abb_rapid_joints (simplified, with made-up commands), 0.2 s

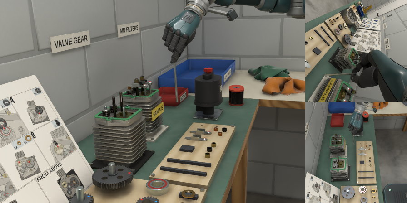R joints 66 72 -61 110 107 -58 -68, 515 -209 1078, 42 3 -91, -1 100 4, 0, tips 15 38 124, 16 54 126, 7 43 66, -10 41 59, -21 40 54. Torso joints 756. Base. Camera 176 746 1240, 38 -88 -28, -92 -39 -5
MoveAbsJ [66.3,72.2,-61.4,109.8,107.2,-57.7,-68.0], v10, fine, tool0;
g_MoveTo 0.0;
Set_thumb [15.1,38.1,124.3];
Set_index [16.1,54.5,126.0];
Set_middle [6.7,43.5,66.0];
Set_ring [-9.7,41.2,58.9];
Set_little [-21.4,40.2,53.6];
Set_torso [756.4];
Set_base [0.0,0.0,0.0];

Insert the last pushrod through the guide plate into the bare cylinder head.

MoveAbsJ [72.6,64.0,-63.3,108.2,102.9,-59.6,-59.3], v300, fine, tool0;
Set_thumb [16.1,46.6,121.8];
Set_index [17.5,45.8,123.2];
Set_middle [6.6,43.5,65.8];
Set_ring [-9.8,41.4,58.7];
Set_little [-21.0,40.1,54.3];
Set_torso [753.8];
